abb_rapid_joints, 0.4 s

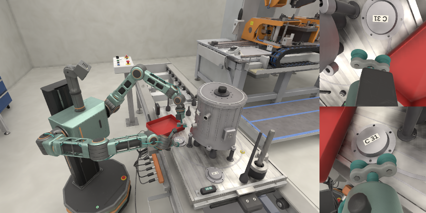R joints 102 -7 75 54 30 -34 88, 624 223 33, 3 77 -64, 100 -3 0, 40. L joints 148 15 -13 90 -19 -43 -97, 615 357 78, 27 -24 -93, -96 -1 -28, 40. Torso joints 443. Camera 994 -561 830, -45 73 -51, 86 52 -1
T_ROB_R: MoveAbsJ [102.4,-6.9,75.4,53.9,29.6,-33.5,88.3], vmax, fine, tool0;
T_ROB_R: g_MoveTo 40.0;
T_ROB_L: MoveAbsJ [147.7,14.8,-13.4,90.2,-19.0,-42.9,-96.7], vmax, fine, tool0;
T_ROB_L: g_MoveTo 40.0;
Set_torso [443.1];

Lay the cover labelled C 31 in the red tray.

T_ROB_R: MoveAbsJ [101.6,-8.3,75.0,51.6,28.9,-34.2,87.9], vmax, fine, tool0;
T_ROB_L: MoveAbsJ [147.6,14.8,-13.3,90.1,-19.1,-42.9,-96.7], vmax, fine, tool0;
